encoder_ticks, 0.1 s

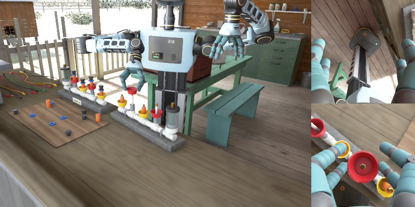R joints 88 44 -86 140 -130 89 -6, 428 -71 1080, 64 12 -76, 19 -98 0, 49, tips 18 -33 131, 19 32 131, -19 33 131, -19 -33 131. L joints 161 72 -125 110 -59 115 -11, 349 340 1254, 0 0 -100, 64 -77 0, 112, tips 19 66 131, 19 -66 131, -19 -66 131, -19 66 131. Torso joints 751. Base. Camera 1413 355 1465, -88 -27 -40, -31 95 3
3047,2545,1067,3639,569,3059,1983,49,18,-33,131,19,32,131,-19,33,131,-19,-33,131,3881,2866,629,3303,1375,3352,1919,112,19,66,131,19,-66,131,-19,-66,131,-19,66,131,751,0,0,2048

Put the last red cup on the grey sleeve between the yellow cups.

3027,2546,1042,3640,529,3047,1992,49,18,-33,131,19,33,131,-19,29,130,-19,-29,131,3881,2866,629,3303,1375,3352,1919,112,19,66,131,19,-66,131,-19,-66,131,-19,66,131,751,0,0,2048
